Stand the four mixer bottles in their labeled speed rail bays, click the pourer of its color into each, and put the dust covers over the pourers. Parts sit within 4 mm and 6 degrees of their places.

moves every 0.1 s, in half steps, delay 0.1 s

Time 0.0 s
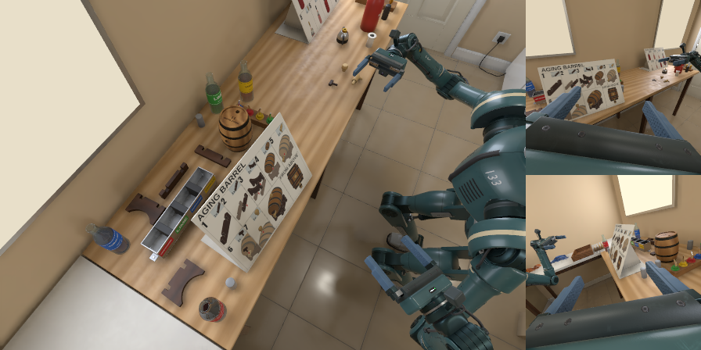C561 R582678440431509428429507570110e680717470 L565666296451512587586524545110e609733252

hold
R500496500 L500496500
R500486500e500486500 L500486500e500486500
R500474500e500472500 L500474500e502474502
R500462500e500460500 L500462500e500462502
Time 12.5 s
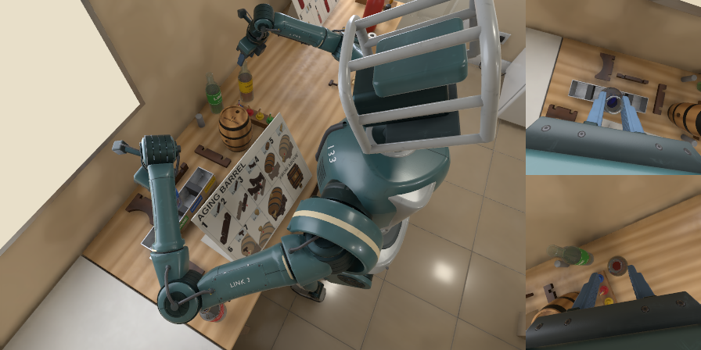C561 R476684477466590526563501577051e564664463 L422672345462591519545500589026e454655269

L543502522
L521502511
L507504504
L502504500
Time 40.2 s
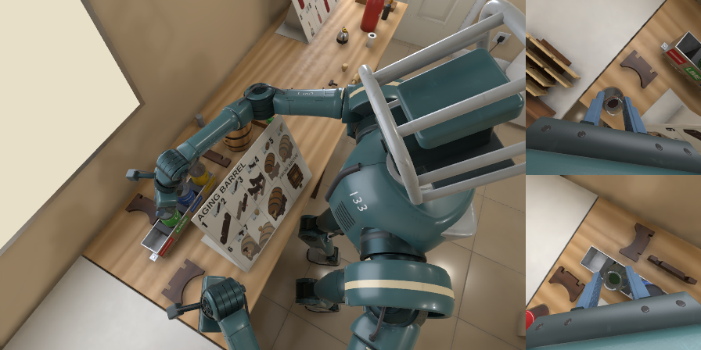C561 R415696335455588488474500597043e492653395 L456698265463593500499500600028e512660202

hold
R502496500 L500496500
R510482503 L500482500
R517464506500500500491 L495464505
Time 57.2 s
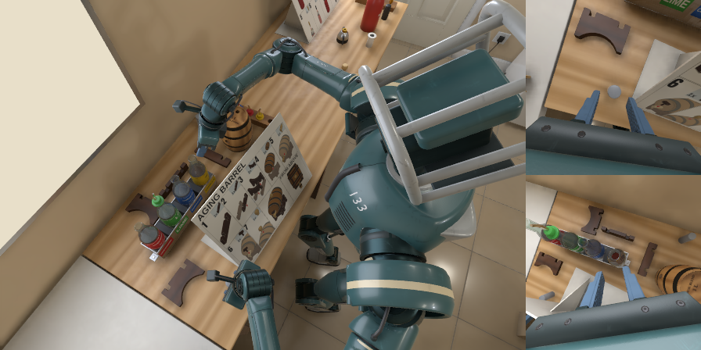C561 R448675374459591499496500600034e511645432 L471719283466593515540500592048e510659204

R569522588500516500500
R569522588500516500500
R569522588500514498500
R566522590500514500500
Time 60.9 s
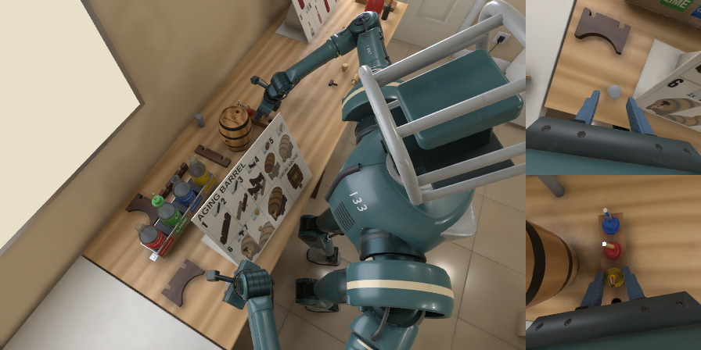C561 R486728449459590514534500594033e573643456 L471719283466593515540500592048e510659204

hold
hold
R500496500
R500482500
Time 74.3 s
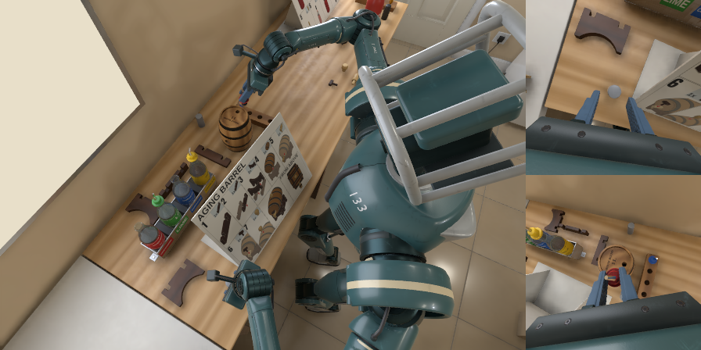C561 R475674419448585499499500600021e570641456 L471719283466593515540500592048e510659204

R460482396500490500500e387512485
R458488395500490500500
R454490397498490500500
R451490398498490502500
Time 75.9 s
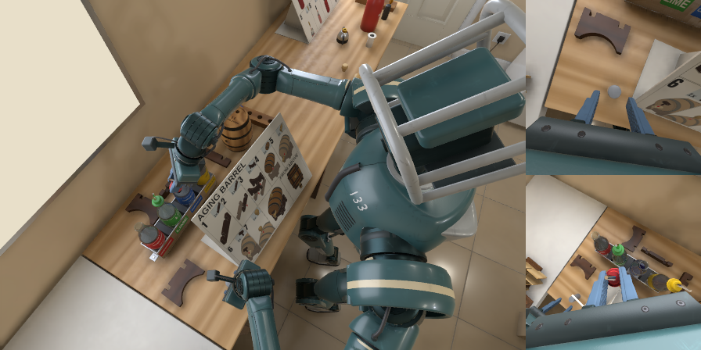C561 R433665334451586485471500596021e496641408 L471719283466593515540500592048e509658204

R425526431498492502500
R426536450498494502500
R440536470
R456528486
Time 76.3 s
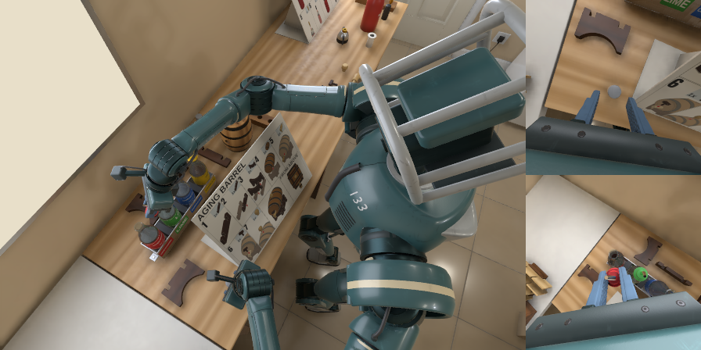C561 R418671321452586482466500594021e490641389 L471719283466593515540500592048e509658204

R476518497
R492512501
R500508502
R500506502
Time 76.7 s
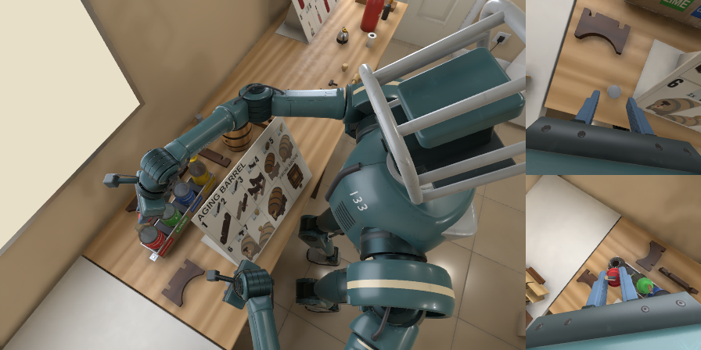C561 R414674320451585482466500594021e490642384 L471719283466593515540500592048e510658204

hold
hold
hold
R486502496
R473506492
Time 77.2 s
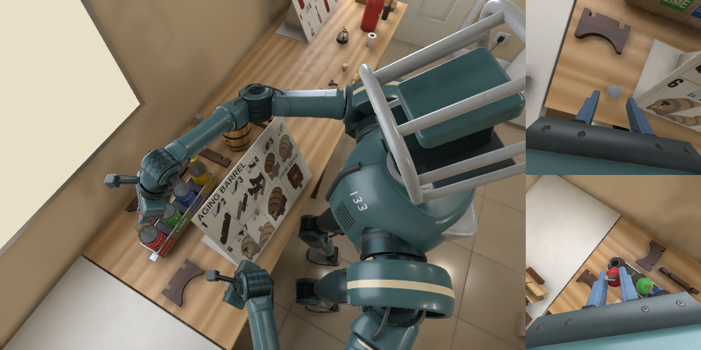C561 R414675320451585482466500594021e490643384 L471719283466593515540500592048e510658204

R463508487
R463510487
R475510491
R486514496
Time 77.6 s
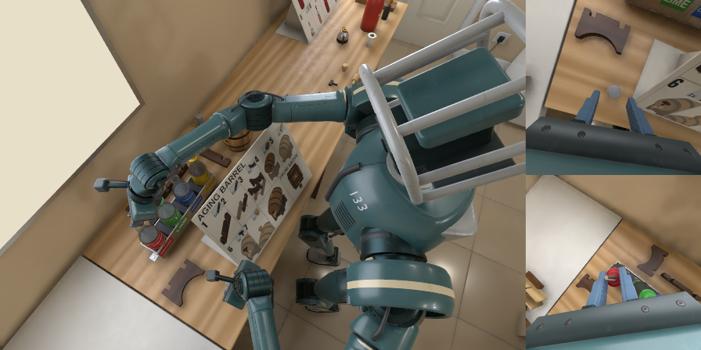C561 R407677318452586482466500594021e490642376 L471719283466593515540500592048e510658204

R494516499
R498518500
R500516500
R500516500
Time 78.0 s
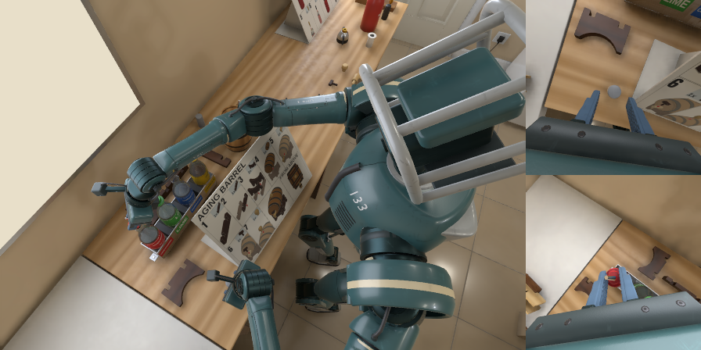C561 R405680317451585482466500594021e490643374 L471719283466593515540500592048e510658204

R500510500
hold
hold
R500502500
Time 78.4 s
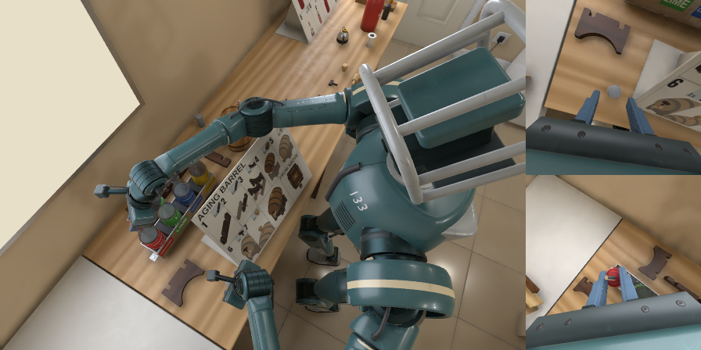C561 R405682317451585482466500594021e490644374 L471719283466593515540500592048e510658204

R500510500
R500518500
R500524500
R500524500
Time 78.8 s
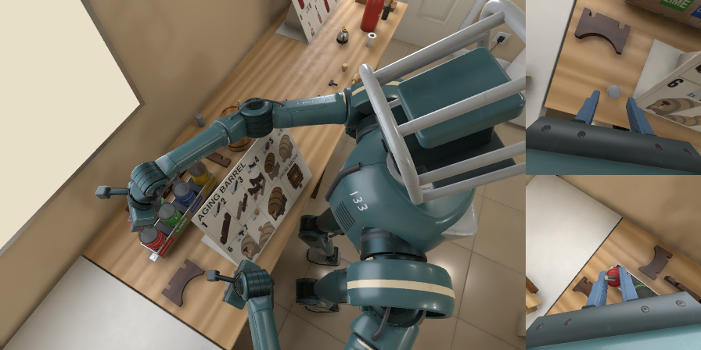C561 R405684317451585482466500594021e490645374 L471719283466593515540500592048e510658204

R500524500
R500532500
R500534500
R500530502
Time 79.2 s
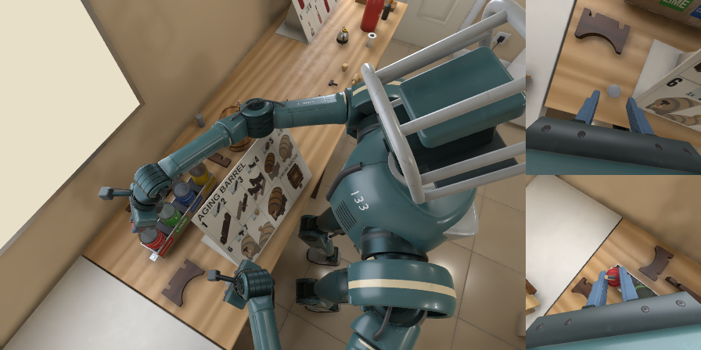C561 R405685317449584482466500594021e490647375 L472719283466593515540500592048e510658204

R500520502
R500508502
R500496502
R500488502
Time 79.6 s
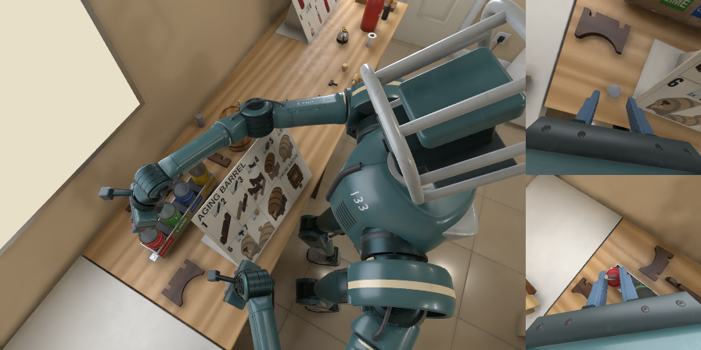C561 R405685317450585482466500594021e490646375 L471719283466593515540500592048e510658204

R500484500
hold
hold
hold
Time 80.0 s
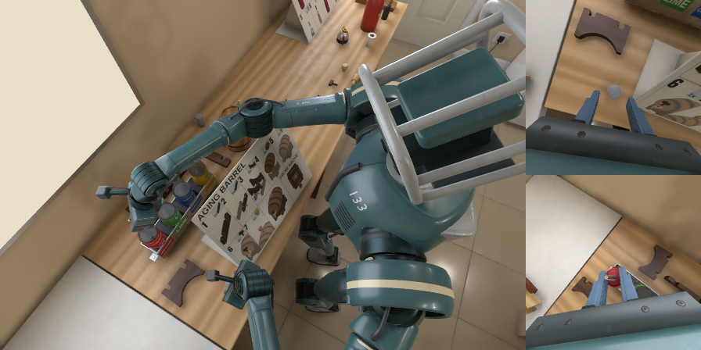C561 R405684317451586482466500594021e490645374 L471719283466593515540500592048e510658204

R500504500
R500510500500500500517
hold
R502500500
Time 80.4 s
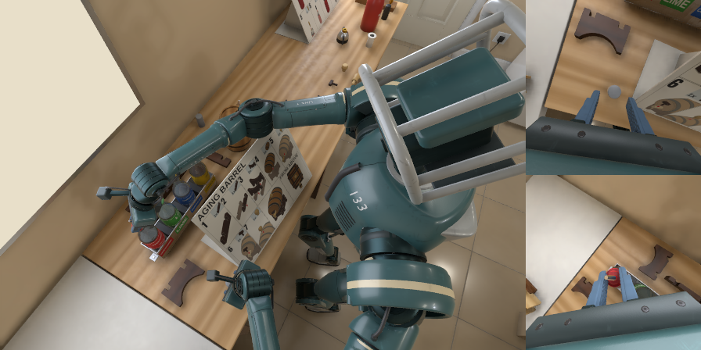C561 R405685317451586482466500594027e490646374 L471719283466593515540500592048e510658204

hold
R502502502
R510486503
R521466509
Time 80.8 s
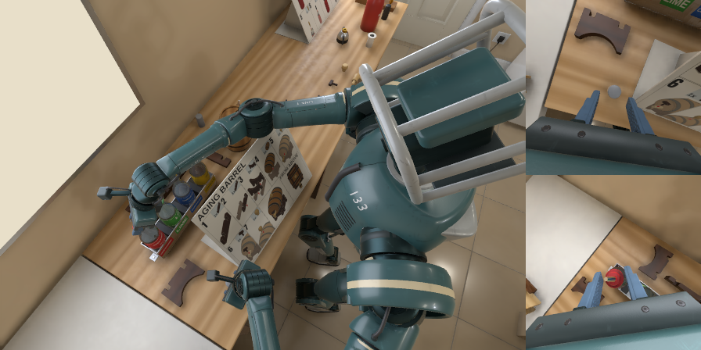C561 R405685317451586482466500594038e490646375 L471719283466593515540500592048e510658204

R533442513
R540428520500500500496
R547430541500504500500
R550442563500508498500
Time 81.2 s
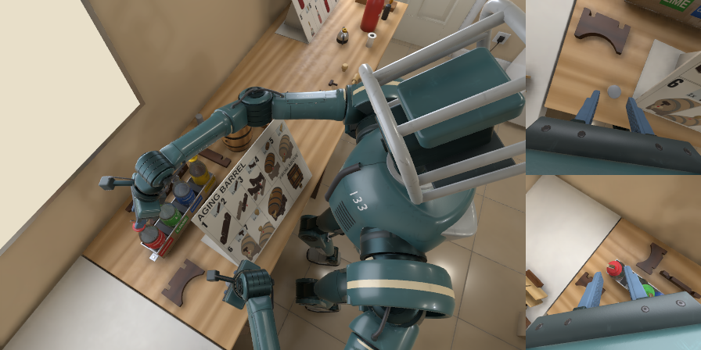C561 R411674320451585482466500594038e490642383 L471719283466593515540500592048e510658204

R549456585500510498500
R547472597501508496500
R546488605503508496500
R544496609503508496500
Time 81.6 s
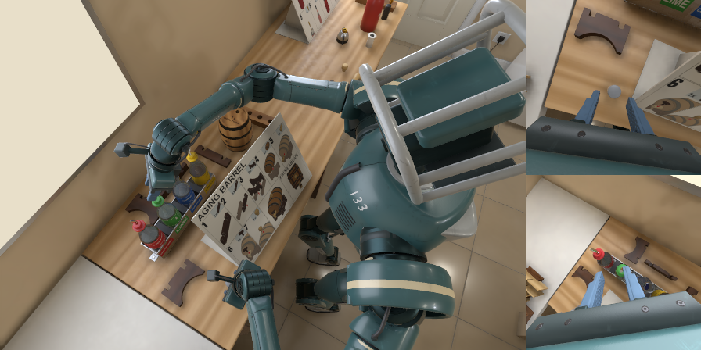C561 R422664335450585485471500596034e493639401 L471719283466593515540500592048e510658204

R544502607500510498500
R544508607500510498500
R544512605500508498500
R544514607501508496500
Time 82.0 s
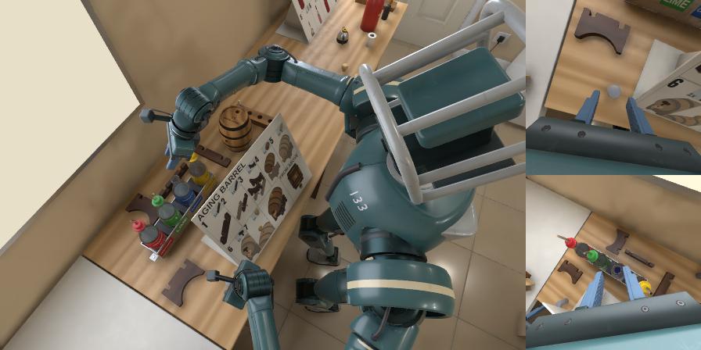C561 R431664357450586488477500597034e502641420 L471719283466593515540500592048e510658204

R542516605501508496500
R542520605500508498500
R544522603500506498500
R544522603500506498500
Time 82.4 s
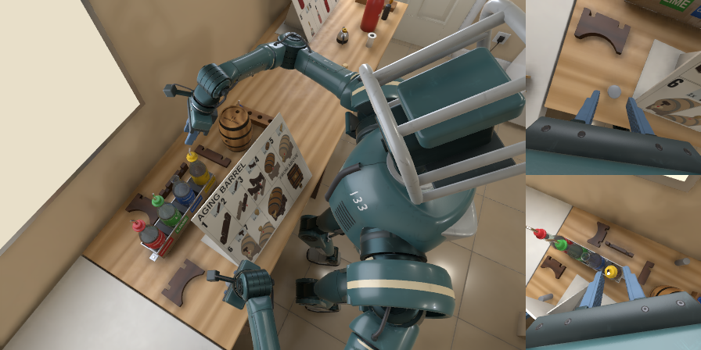C561 R440667380451587491483500599034e516644437 L471719283466593515540500592048e510658204

R542524605502508498500
R542524603500508498500
R543526601500506498500
R541530602500506498500
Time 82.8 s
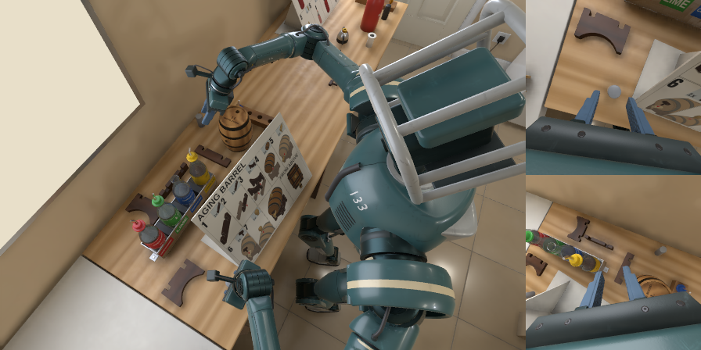C561 R449672401451587494488500599034e534646448 L471719283466593515540500592048e510658204

R539532600500506498500
R539536598500506498500
R539540598500506498500
R539544596500506500500
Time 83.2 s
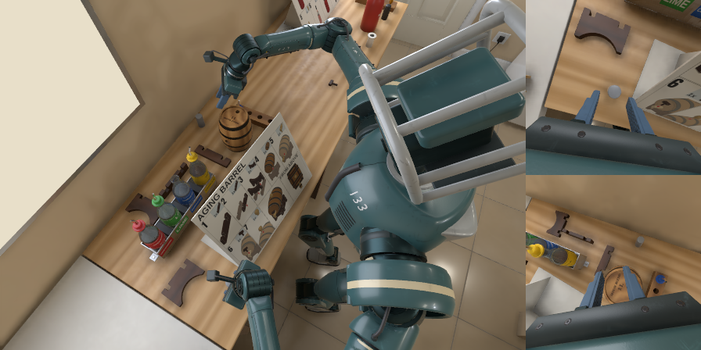C561 R458679422452587496492500600034e552645454 L471719283466593515540500592048e510658204

R538550592500506500500
R536558592500506498500
R533564585500506498500
R530570577500506500500
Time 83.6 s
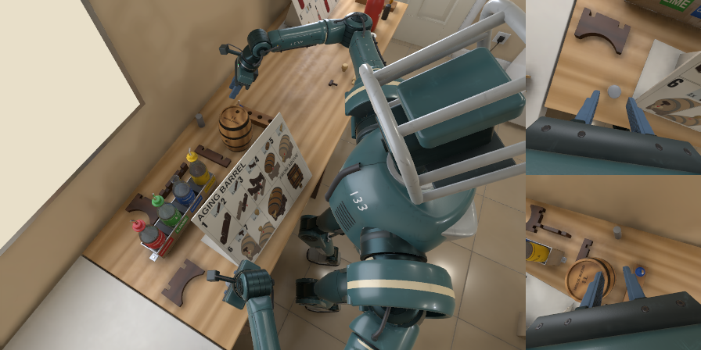C561 R466689442452588498496500600034e566643456 L471719283466593515540500592048e510658204

R528578564
R523578552500502500500
R517564537
R511544522
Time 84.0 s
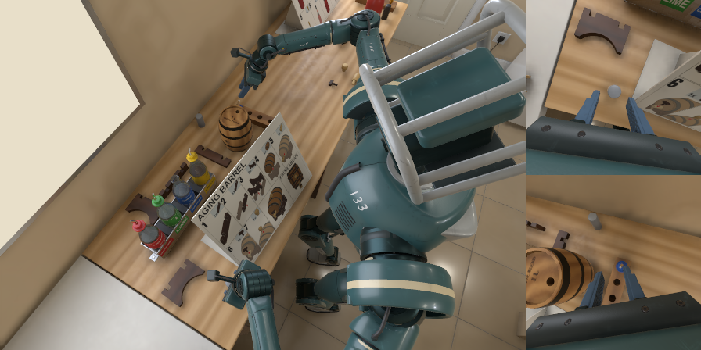C561 R471705456452588499499500600034e571642456 L471719283466593515540500592048e510658204

R507524509
R502514502
hold
R500506500
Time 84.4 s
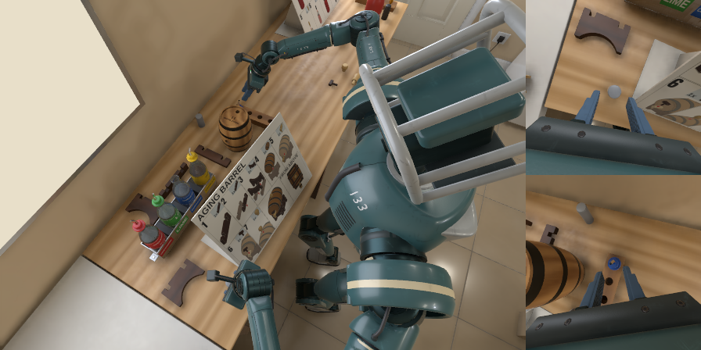C561 R473712459452588499499500600034e571642456 L471719283466593515540500592048e510658204

hold
hold
hold
R492516499500502500500
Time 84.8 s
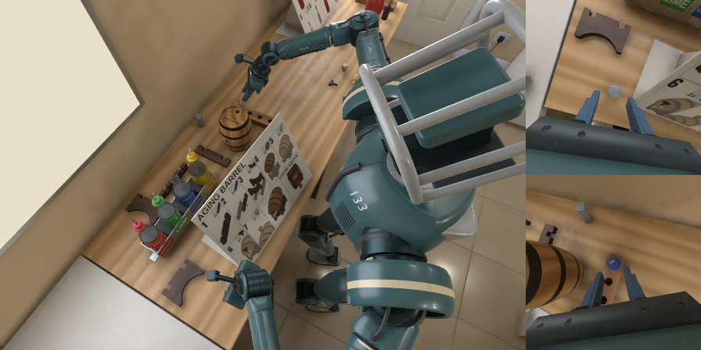C561 R473712459452588500499500600034e571642456 L471719283466593515540500592048e510658204

R482532498
R476548497
R474552498
R478546499
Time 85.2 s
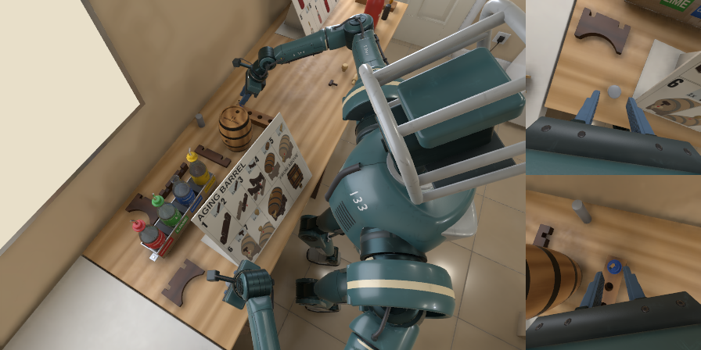C561 R470718459452588500500500600034e567645456 L471719283466593515540500592048e510658204

R482536500
R486528500
R488520500
R494512501
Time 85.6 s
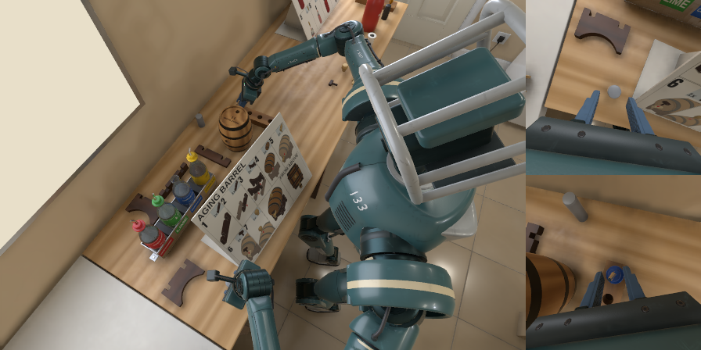C561 R466726459452588500500500600034e562650455 L471719283466593515540500592048e510658204

hold
hold
R500500500500502500466
hold
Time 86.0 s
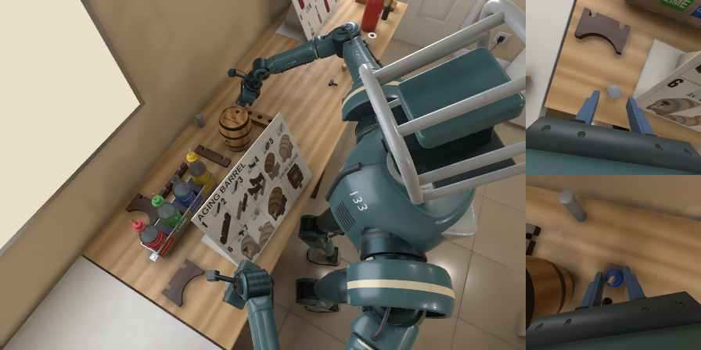C561 R465728459452588500500500600034e561651455 L471719283466593515540500592048e510658204

hold
hold
hold
hold
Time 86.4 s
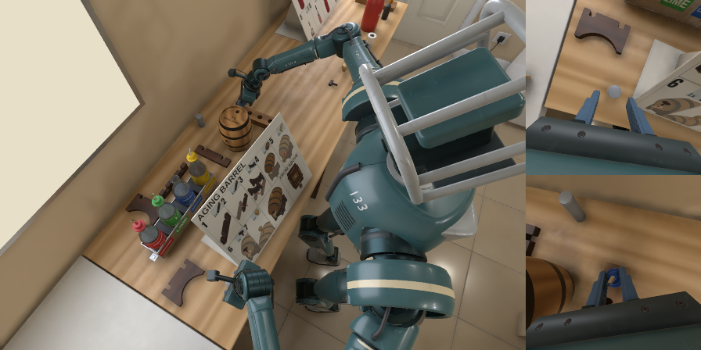C561 R465728459452588500501500600022e561651455 L471719283466593515540500592048e510658204

R500496500
R500482500
R500464500
R496450497502498500500
R489442492500496500500
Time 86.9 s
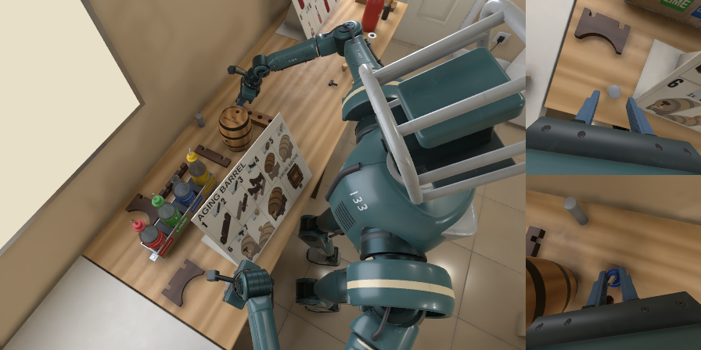C561 R465723459452588500501500600022e562650455 L471719283466593515540500592048e510658204

R474434482500492498500
R456424470500488500500e472492500
R442426454500488500500e454496496
R437428443500490500500e446502493
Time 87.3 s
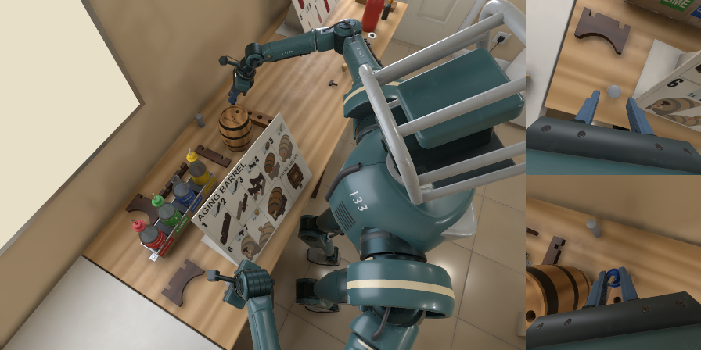C561 R458709454452588498494500600022e560648455 L471719283466593515540500592048e510659204

R438440437500490500500
R437444431500490500500
R438450425500490500500
R440452421500492500500
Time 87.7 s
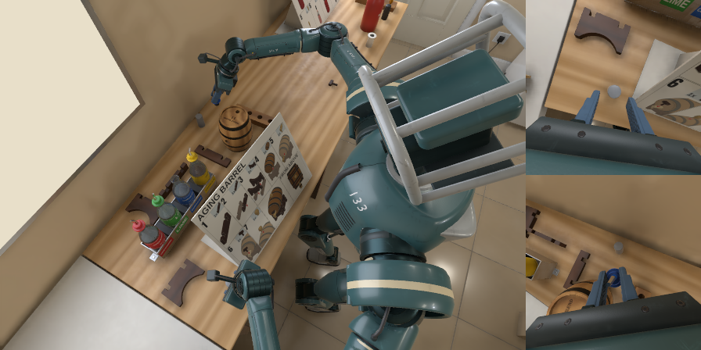C561 R445696440453588494487500599022e548648453 L471719283466593515540500592048e509659204

R445458416500492500500
R447460412500492502500
R452462409500492502500
R456464407500492500500
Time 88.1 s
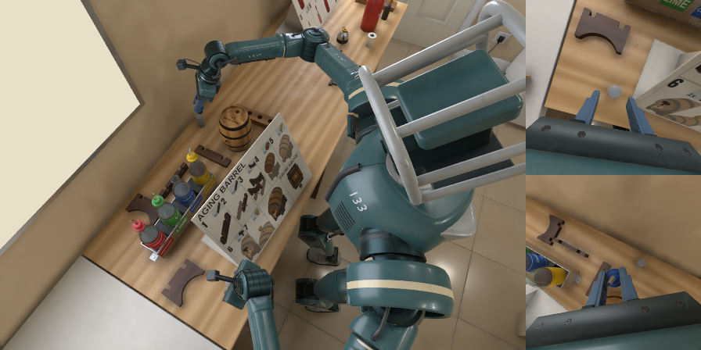C561 R434687422453588491481500598022e533648448 L471719283466593515540500592048e509659204

R461466404500492500500
R465466400500492500500
R471468399500492500500
R476470396500492500500
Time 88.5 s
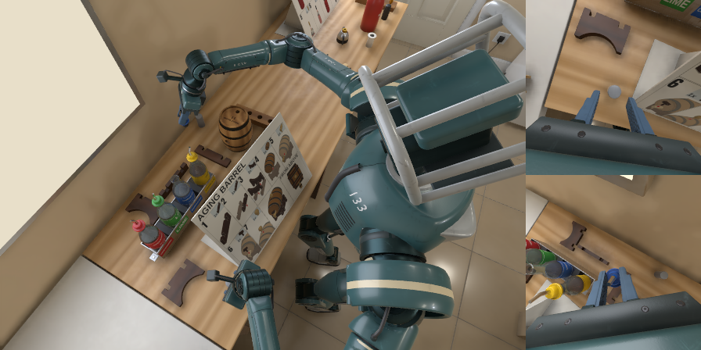C561 R426680402454588489475500597022e520647440 L471719283466593515540500592048e509659204

R484474395500492500500
R492474394500492502500
R504478394500492502500
R517482393498492500500e467482461
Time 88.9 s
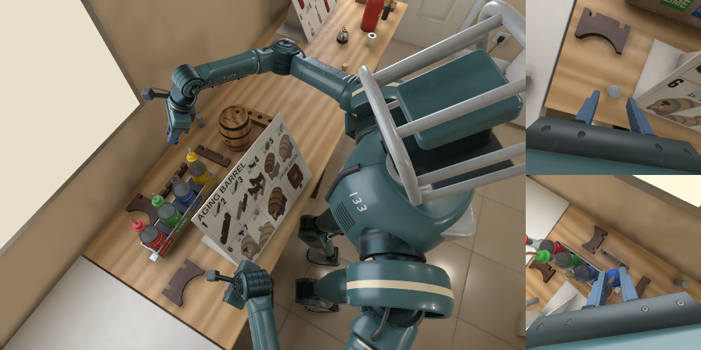C561 R423674380454588486470500595022e509644430 L471719283466593515540500592048e509659204

R529492403498492500500e474486468
R540500413500494500500
R541506437
R532506460
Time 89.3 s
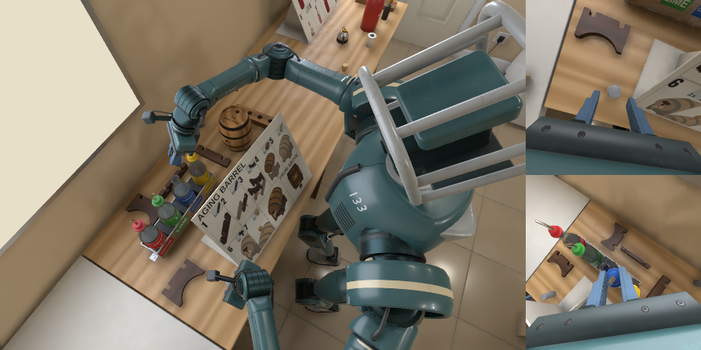C561 R429673360455588484466500594022e504642423 L471719283466593515540500592048e509659204

R517510480
R505510495
R500508500
R500504502
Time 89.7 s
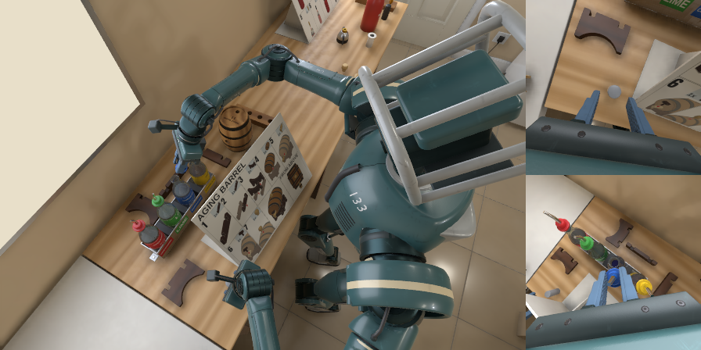C561 R432675356455588484466500594022e503643422 L471719283466593515540500592048e510659204

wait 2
R500500500
hold
R498500500
R483504494
R467508487
